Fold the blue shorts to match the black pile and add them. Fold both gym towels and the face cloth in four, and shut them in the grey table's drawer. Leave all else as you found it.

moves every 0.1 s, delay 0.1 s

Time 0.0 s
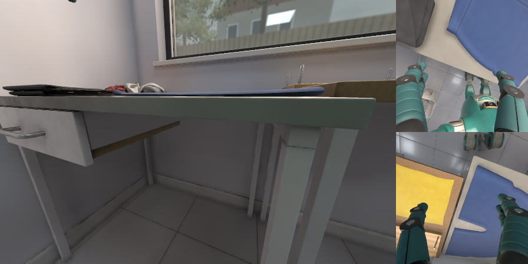C516 R549450305501600500400501503126t500425646i512574647m488574647e613420278 L451443337501600501600499497126t500575645i512426647m488426647e401420292 E502515

hold
R500498500 L500498500
R500495500e499501505 L500494499e500496500
R500490499e499499507 L500489499e500491499
R500486499e498494506 L500485499e501485498
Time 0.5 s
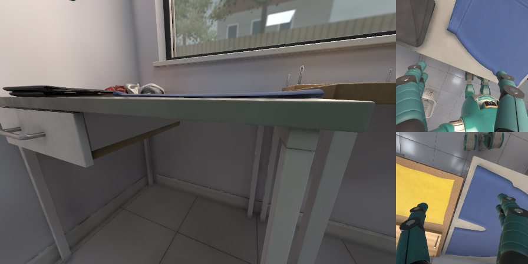C516 R549449305501600500400501503126t500425646i512574647m488574647e612421279 L451442336501600501600499497126t500575645i512426647m488426647e401420292 E502515

R500481499e498490505 L500482500e502481497
R500477500e497487505 L500478500e503479497
R500473500501500500500e496483504 L500473500501500500500e504476497
R500474500e496480501 L500473500e504476496
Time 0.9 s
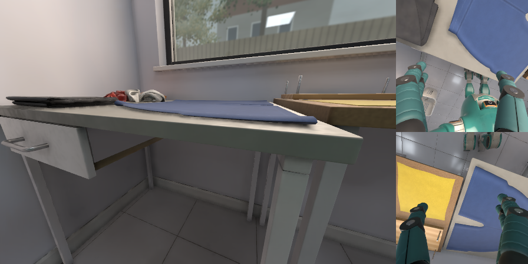C516 R547452300500600500400501503126t500425646i512574647m488574647e609429276 L448445331501600501600499497126t500575645i512426647m488426647e400424286 E502515

R500477500e498479498 L500477500e503477496
R500479500e499479497 L500480500e502479497
R500480500e499479497 L500479500e502479498
R500478500e499478497 L500477500e502478497
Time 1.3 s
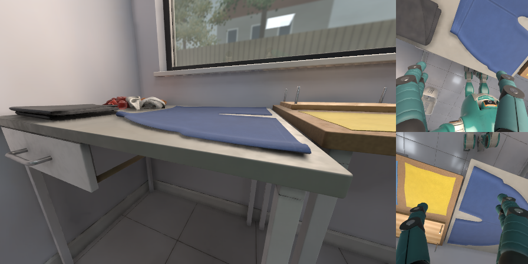C515 R548449303501600500400501504126t500425646i512574647m488574647e609428279 L450442336501600501600499497126t500575645i512426647m488426647e402421290 E502515

R500478499e499478497 L500478499e502478497
R500477499e498477496 L500477499e503477497
R500478500e499478496 L500478500e502478497
R500478500e499478497 L500478500e502478497
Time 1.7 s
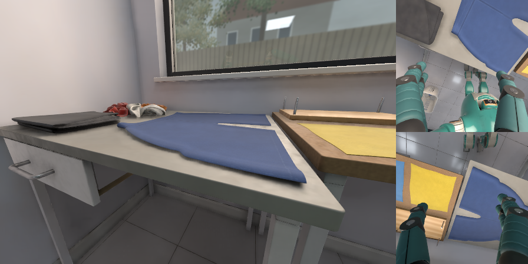C516 R549447302501600500400501503126t500425646i512574647m488574647e609426277 L450440334501600501600499497126t500575645i512426647m488426647e404420286 E502515

R500477500e499477497 L500477500e502478497
R500477500501500500500e499477496 L500476499501500500500e502477496
R500477499e499477495 L500476499e502477496
R500477499e498477496 L500477499e503477496
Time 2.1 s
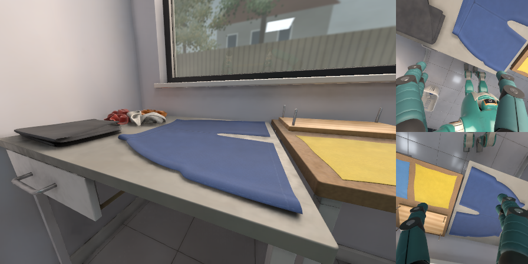C515 R549446300501600501400501504126t500425646i512574647m488574647e608426273 L450439333501600502600499496126t500575645i512426647m488426647e405419284 E502515

R500477499e498477496 L500478500e503477496
R500478499e498477495 L500477500e503477496
R500477500e498476494 L500477499e504477495
R500478500e498478494 L500478499e504478495
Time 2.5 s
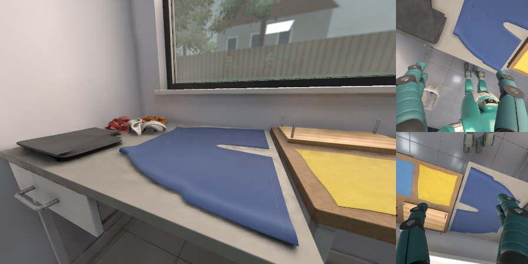C516 R548449297501600501400501504126t500425646i512574647m488574647e607429268 L450442330501600502600499496126t500575645i512426647m488426647e406422280 E502515

R500479500e497478493 L500478500e506478494
R500480500e497478492 L500479500e507479493
R500484500e496482492 L500485500e506483494
R500487501e497484491 L500489501e508486495
